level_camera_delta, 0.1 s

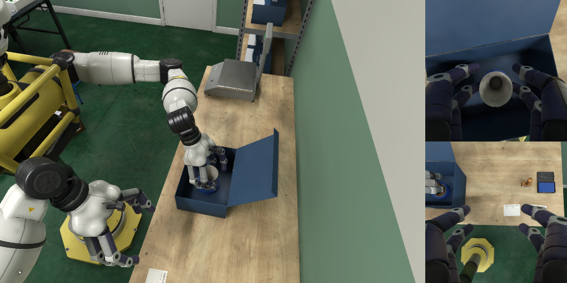R -221 791 258, 45 89 -7, -15 0 -99, 132, tips 29 -79 234, 29 79 235, -29 79 235, -29 -79 235. L 37 954 570, 39 91 -16, -39 0 -92, 82, tips 29 54 235, 29 -54 235, -29 -52 235, -29 51 234. Camera 1061, 3 78 63, 100 -4 0

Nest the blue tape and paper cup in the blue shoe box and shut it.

R500500500500500500501t500500500i500500500r500500500 L500498500500500500526t500513500i500487500m500483500r500517499
